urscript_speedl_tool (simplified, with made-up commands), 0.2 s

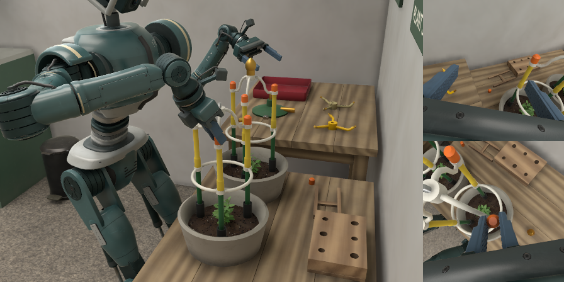R -1 403 892, 42 86 28, 57 -1 -82, 19. L 185 369 1444, 64 38 -66, -74 10 -66, 110. Base. Camera 776, -2 42 91, 100 4 0

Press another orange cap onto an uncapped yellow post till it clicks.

right: speedl(in_tool([0.012, -0.001, -0.031, 0.00, 0.00, 0.01]), a=5)
right: rq_move(176)
left: speedl(in_tool([-0.093, 0.010, 0.175, -0.31, -0.42, 0.28]), a=5)
left: rq_move(9)
set_base([0.000, 0.000, 0.00])
